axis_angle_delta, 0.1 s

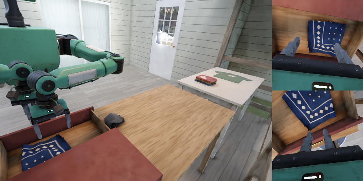R 434 -47 996, 6 0 -100, -31 -95 -2, 30. L 565 -1 986, 0 0 -100, -2 -100 0, 94. Base. Camera 1081 -50 1391, -65 62 -44, 66 75 7

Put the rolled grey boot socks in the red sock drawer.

right position: -3.3 2.2 -0.3; rotation: 0.10 -0.21 -0.97 20.0
left position: -1.9 6.6 -1.0; rotation: 0.05 0.79 0.62 0.2; gripper: 11.0
base: 0.0 0.0 0.0
